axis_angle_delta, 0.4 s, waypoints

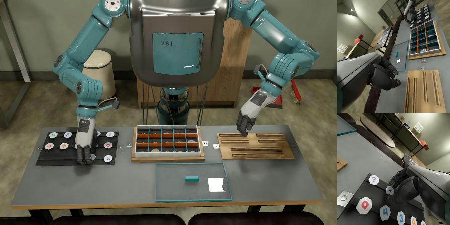R 546 -306 19, 2 -1 -100, 98 -21 2, 33, tips 15 23 125, 24 70 125, 6 71 126. L 529 202 118, 0 0 -100, -64 77 0, 12, tips 13 -33 124, 21 -61 125, 4 -61 125. Base. Camera 1209 -75 784, -75 3 -66, 3 100 1

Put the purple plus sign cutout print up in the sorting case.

right position: 0.1 0.0 -0.1; rotation: -0.01 0.00 -1.00 0.5; gripper: 1.9; thumb: 0.0 0.9 0.0; index: 0.0 -0.6 0.0; middle: 0.0 -0.7 0.0
left gripper: 1.3; thumb: 0.0 0.0 0.0; index: 0.0 0.0 0.0; middle: 0.0 0.0 0.0
base: 0.0 0.0 0.0
